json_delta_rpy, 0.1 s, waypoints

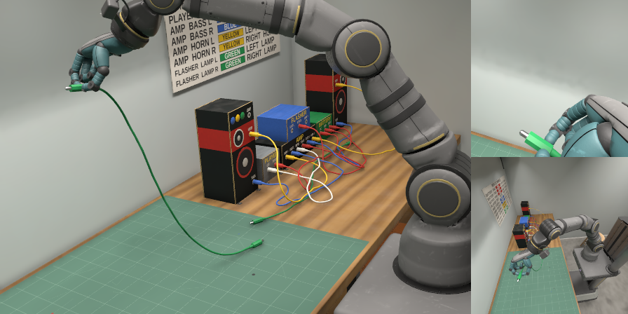R 579 265 452, 13 51 -85, 98 -19 3, 3, tips 16 27 90, 16 48 92, 6 38 54. Base. Camera -139 882 664, 53 -77 -35, -84 -54 -7

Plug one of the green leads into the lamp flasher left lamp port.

{"arm": {"position": {"x": -0.1, "y": 0.5, "z": -0.7}, "rotation": {"roll": 0.1, "pitch": -0.5, "yaw": 0.0}, "grip": 0.01, "thumb": {"thumb_x": 0.5, "thumb_y": 4.7, "thumb_z": -1.9}, "index": {"index_x": 0.7, "index_y": -4.7, "index_z": -2.7}, "middle": {"middle_x": 0.0, "middle_y": 0.3, "middle_z": -0.3}}, "base": {"forward": 0.0, "left": -31.2, "turn_left": 0.0}}
